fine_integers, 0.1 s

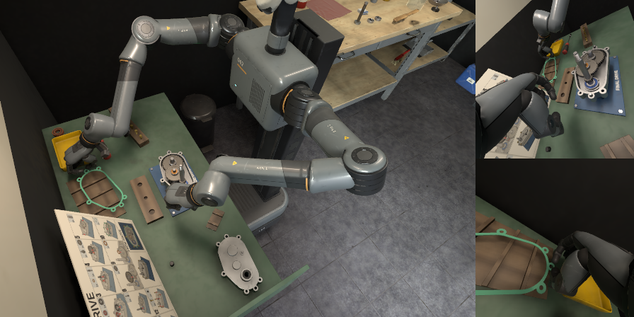R 733 -124 867, 1 0 -100, 99 -15 1, 0, tips 16 33 107, 25 55 109, 6 44 66, -13 41 58. L 497 220 979, 0 0 -100, -64 77 0, 14, tips 17 -25 107, 26 -68 109, 6 -44 75, -13 -40 67. Base. Camera 627 600 1807, -37 -44 -82, -85 52 10
73263,-12386,86714,23756,20470,47,49,1625,3252,10736,2464,5481,10895,560,4420,6647,-1339,4135,5806,49707,22015,97912,10589,-29545,1,1426,1722,-2492,10742,2586,-6773,10891,560,-4362,7490,-1313,-4049,6667,0,0,0

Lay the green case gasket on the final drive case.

73275,-12381,88294,23757,20493,12,0,1783,3737,10499,2475,5008,10622,560,4423,6385,-1337,4220,5645,49706,22017,97914,10590,-29547,-1,1484,1731,-2506,10741,2620,-6775,10887,560,-4363,7501,-1323,-4059,6621,-12,0,-2
